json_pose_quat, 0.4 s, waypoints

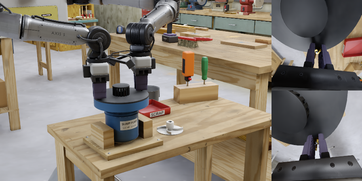R 530 58 189, 0 0 -100, 94 -34 0, 13. L 528 213 190, 0 1 -100, -94 35 0, 13. Base. Camera 1582 -454 526, -82 50 -27, 53 85 -2
{"right": {"position": [0.530, 0.058, 0.189], "rotation": [0.002, 0.819, 0.574, 0.001], "gripper": 0.013}, "left": {"position": [0.528, 0.213, 0.190], "rotation": [0.004, -0.572, 0.820, 0.001], "gripper": 0.013}, "base": [0.000, 0.000, 0.000]}

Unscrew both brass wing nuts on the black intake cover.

{"right": {"position": [0.529, 0.059, 0.189], "rotation": [0.001, 0.492, 0.871, 0.001], "gripper": 0.000}, "left": {"position": [0.527, 0.214, 0.190], "rotation": [0.004, -0.869, 0.495, -0.002], "gripper": 0.000}}
